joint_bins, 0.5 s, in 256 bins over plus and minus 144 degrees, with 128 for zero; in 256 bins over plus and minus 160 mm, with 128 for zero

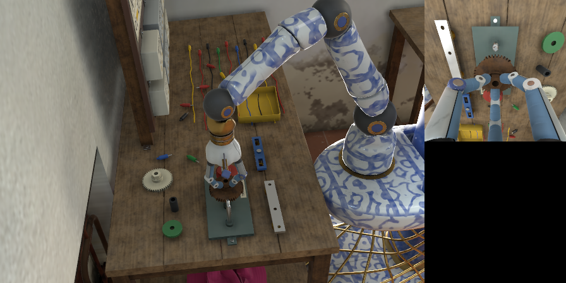R joints 17 20 33 101 -12 62 57, 492 75 117, 0 0 -100, 81 -59 0, 19, tips 0 -18 145, 16 9 145, -15 8 145. Torso joints 400. Base. Camera 605 931 1037, -8 -74 -67, -98 18 -8

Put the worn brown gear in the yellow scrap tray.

135 120 127 128 133 134 117 8 128 128 128 128 128 128 128 128 128 128 128 128 128
